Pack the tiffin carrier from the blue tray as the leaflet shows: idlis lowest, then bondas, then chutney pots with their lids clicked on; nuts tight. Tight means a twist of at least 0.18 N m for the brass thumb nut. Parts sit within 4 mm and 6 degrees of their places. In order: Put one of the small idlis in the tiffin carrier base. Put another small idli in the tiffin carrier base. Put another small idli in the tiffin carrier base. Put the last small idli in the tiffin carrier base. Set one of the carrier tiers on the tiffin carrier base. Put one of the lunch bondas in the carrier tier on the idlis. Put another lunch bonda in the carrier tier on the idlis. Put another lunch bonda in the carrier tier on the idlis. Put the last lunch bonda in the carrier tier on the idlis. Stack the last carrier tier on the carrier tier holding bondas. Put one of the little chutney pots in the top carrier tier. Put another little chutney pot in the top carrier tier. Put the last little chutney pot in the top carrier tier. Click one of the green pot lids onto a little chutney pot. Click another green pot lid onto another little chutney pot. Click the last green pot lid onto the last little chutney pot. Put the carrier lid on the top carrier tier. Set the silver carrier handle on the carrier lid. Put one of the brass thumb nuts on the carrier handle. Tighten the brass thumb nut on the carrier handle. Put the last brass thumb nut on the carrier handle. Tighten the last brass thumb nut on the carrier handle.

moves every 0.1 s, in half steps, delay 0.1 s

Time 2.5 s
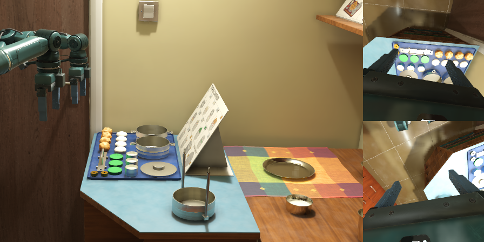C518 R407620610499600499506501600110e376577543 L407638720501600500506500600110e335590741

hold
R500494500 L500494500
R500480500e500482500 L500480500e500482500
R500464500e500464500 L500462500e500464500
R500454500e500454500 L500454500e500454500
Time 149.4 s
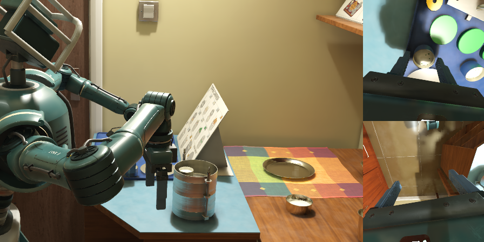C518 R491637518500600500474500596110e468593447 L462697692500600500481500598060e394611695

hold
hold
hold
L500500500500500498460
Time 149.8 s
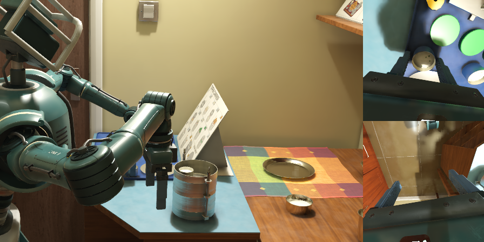C518 R491637518500600500474500596110e468593447 L462698692500600500481500598060e394611695

L500500500500500498460
L500500500500500500460
L500500500500500500460
L500500500500500500490
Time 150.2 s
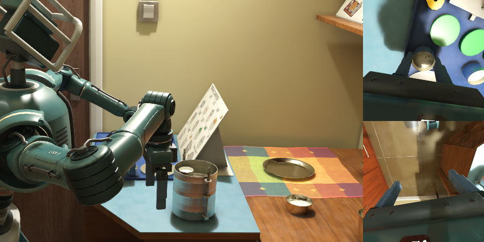C518 R491637518500600500474500596110e468593447 L462698692501600500481500598047e394611695

L500500500500500500490
L500500500500500500490
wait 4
L504474498
L509448493500498500500
L527430475
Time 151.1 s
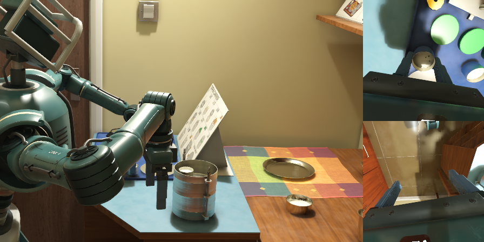C518 R491637518500600500474500596110e468593447 L463692691501600500480500598047e393611695

L545424456500496502500
L558422445500494502500
L563426440500494500500
L563430438500494500500e563472488
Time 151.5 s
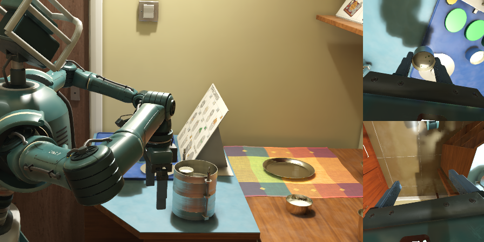C518 R491637518500600500474500596110e468593447 L474676680500600500477500597047e402607694

L565430438498494500500e567468484
L565430438500494500500e572464477
L565430438500494500500
L565430440500494500500
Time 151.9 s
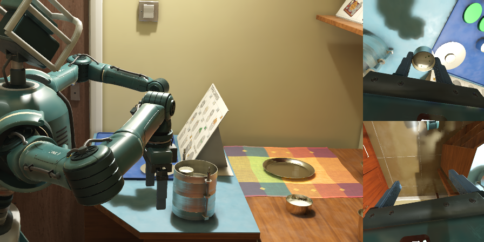C518 R491637518500600500474500596110e468593447 L488661667500600500472500596047e417600690

L565432440500494498500
L567436436500494498500
L570446431500494500500
L576468428500494500500
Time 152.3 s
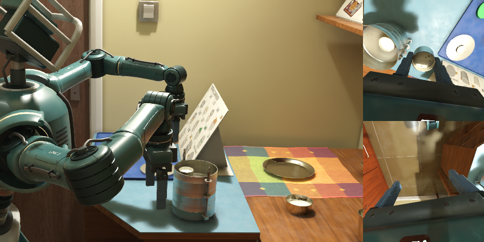C518 R491637518500600500474500596110e468593447 L503648654500600500468500595047e433594681

L579490424e580488432
L579508424500496498500e578496426
L576518428500494498500e571504423
L563532440500494498500
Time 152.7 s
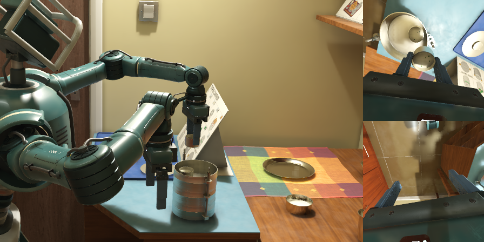C518 R491637518500600500474500596110e468593447 L520648638500600500464500593047e450593665

L547540456500496498500
L529538474
L517528488
L505516495
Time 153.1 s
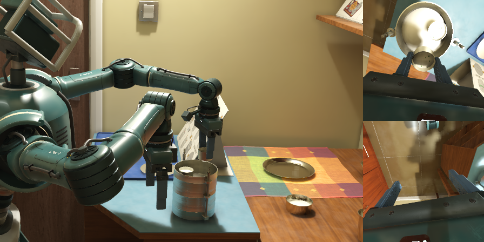C518 R491637518500600500474500596110e468593447 L527655631501600499463501593047e457598657

hold
hold
hold
L500518502
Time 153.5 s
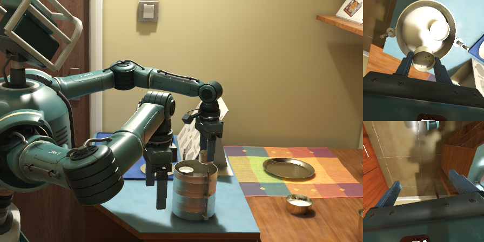C518 R491637518500600500474500596110e468593447 L527656631501600499463501593047e457598658

L500540502
L500554502
L500554500
L500546500
